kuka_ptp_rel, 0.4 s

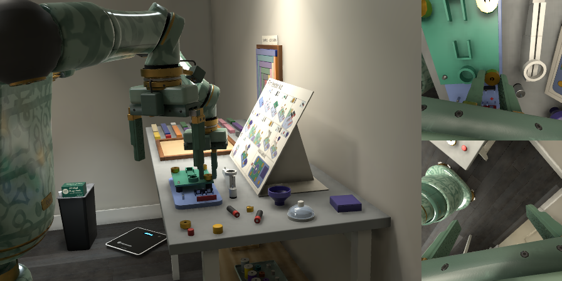R joints 112 43 -94 114 136 -110 43, 445 -173 216, 0 0 -100, 89 -46 0, 110. L joints 113 39 -129 99 115 -69 158, 500 234 55, 0 0 -100, 99 -11 0, 23. Torso joints 289. Base. Camera 533 -935 414, -2 97 -22, 100 0 -5

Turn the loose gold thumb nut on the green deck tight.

L: PTP_REL {A1 -0.85, A2 0.61, A3 1.16, A4 0.25, A5 -0.77, A6 -0.85, A7 -7.05}
L: GRIP(0.2)
